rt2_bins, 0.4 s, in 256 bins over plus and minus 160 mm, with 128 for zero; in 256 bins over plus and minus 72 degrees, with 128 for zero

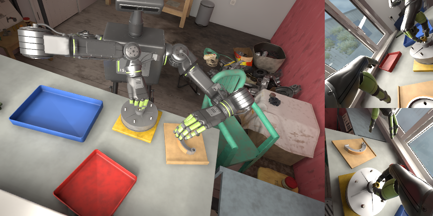R 331 44 120, 0 0 -100, 93 38 0, 6, tips 16 32 124, 15 60 126, 7 45 63, -10 42 56, -22 42 51. L 490 217 172, 28 -38 -88, -28 84 -46, 96, tips 15 12 123, 21 -106 124, 4 -106 125, -13 -107 122, -28 -104 102. Base. Camera 853 12 733, -64 16 -76, 4 99 16

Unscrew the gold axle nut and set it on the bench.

0 129 129 132 128 128 151 255 128 128 128 128 128 128 128 128 128 128 128 128 128 128 128 128 128 128 128 128 128 0 128 128 128 128 128 128 128 128 128 128 128 128 128 128 128 128 128 128
